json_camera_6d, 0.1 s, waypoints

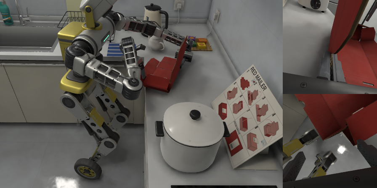R -34 -123 1379, 17 65 74, 77 38 -51, 110. L 247 -180 1532, -36 77 -53, -93 -29 20, 2. Base. Camera 896, 2 -77 -64
{"right": {"position": [-0.034, -0.123, 1.379], "rotation": [0.610, -0.660, 0.439, 0.774, 0.379, -0.507], "gripper": 0.110}, "left": {"position": [0.247, -0.180, 1.532], "rotation": [-0.002, -0.566, -0.825, -0.934, -0.293, 0.203], "gripper": 0.002}, "base": [0.000, 0.000, 0.000]}

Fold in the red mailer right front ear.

{"right": {"position": [-0.034, -0.108, 1.386], "rotation": [0.768, -0.554, 0.322, 0.612, 0.484, -0.625], "gripper": 0.110}, "left": {"position": [0.246, -0.174, 1.534], "rotation": [0.001, -0.553, -0.833, -0.935, -0.295, 0.195], "gripper": 0.000}, "base": [0.000, 0.000, 0.000]}
